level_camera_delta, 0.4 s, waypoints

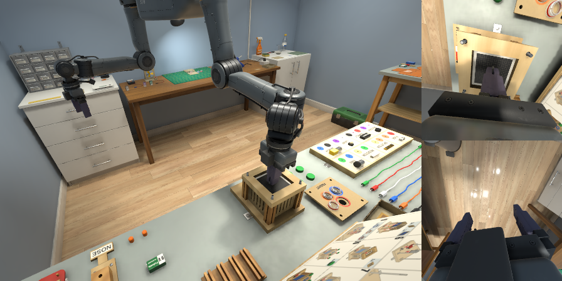R -653 392 914, 0 100 0, -76 0 65, 94. L 168 445 454, 0 100 0, 48 0 -87, 3. Base. Camera 565, -3 54 84, 100 5 0

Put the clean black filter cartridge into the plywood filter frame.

R500500500 L499501500500500500521 B500500500
